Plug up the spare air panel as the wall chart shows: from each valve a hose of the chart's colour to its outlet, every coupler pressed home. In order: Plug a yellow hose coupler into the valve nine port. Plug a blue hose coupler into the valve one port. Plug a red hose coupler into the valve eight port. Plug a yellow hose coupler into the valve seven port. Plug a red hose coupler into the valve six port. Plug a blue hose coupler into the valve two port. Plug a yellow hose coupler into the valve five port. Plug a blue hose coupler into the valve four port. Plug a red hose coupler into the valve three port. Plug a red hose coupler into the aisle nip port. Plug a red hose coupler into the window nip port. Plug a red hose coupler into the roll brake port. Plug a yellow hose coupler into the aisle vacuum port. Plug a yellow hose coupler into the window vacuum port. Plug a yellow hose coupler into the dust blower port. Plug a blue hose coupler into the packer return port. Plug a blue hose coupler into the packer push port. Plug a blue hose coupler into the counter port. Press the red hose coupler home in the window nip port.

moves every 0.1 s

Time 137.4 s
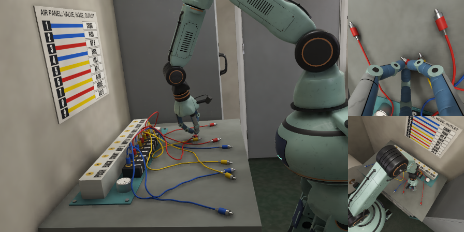C515 R512592544521594527442534426006t500489646i510505647m491505646e540459511

R500510500
R501508500
R503504504
R506501508m501501500
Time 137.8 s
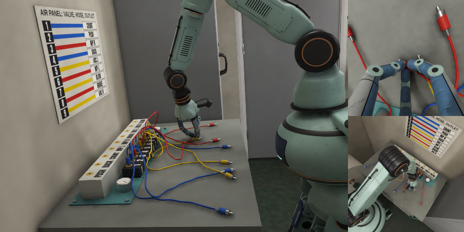C515 R512595545521594527442534426007t500489646i510505647m489505647e538461512

R507500509
R506500508t500495500i503503499m497503500
R503499505i504504499m497504500
R501498502i505504499m496504500
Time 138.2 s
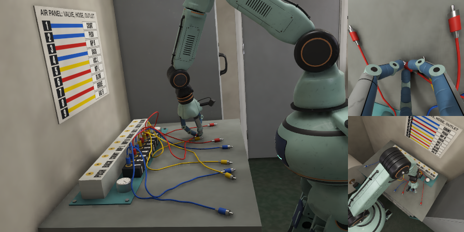C515 R515595548521594526442534426012t500486646i512507646m488507647e540460514

R500497501i503502500m498502500
R500496500t500495500i504502501m495502500
R500490500m496501500
R500485500m497501500
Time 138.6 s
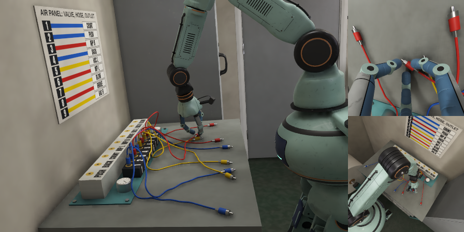C515 R515593548521594527442534426022t500481646i516510646m484510647e541458514

R500489500
hold
hold
hold
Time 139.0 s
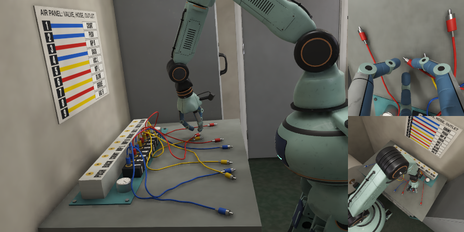C515 R515590548521594527442534426024t500480647i517510647m482510647e543457513

hold
R490498495499500501500
R479495490497500502500
R477494488497500503500
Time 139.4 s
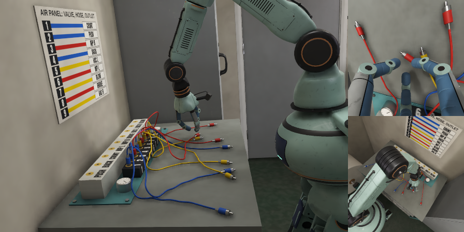C515 R510589546520595525442531425024t500480647i517510647m482510647e542457512

R480495490497500503500
R488497495
R496499498
hold
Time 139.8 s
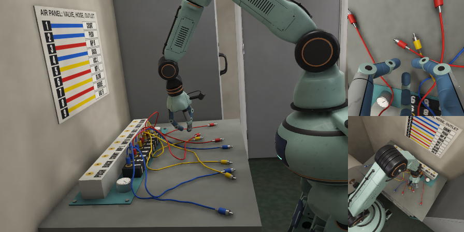C515 R505587543517596522441528424024t500480647i517510647m482510647e541457511

hold
R500500500
hold
R509506503499499500500
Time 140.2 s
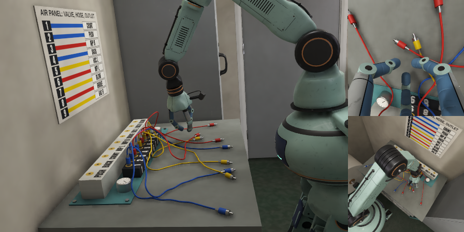C515 R505587543517596522441528424024t500480647i517510647m482510647e542457511

R522515506499498500500
R523517507500498500500
R515515505
R506511503
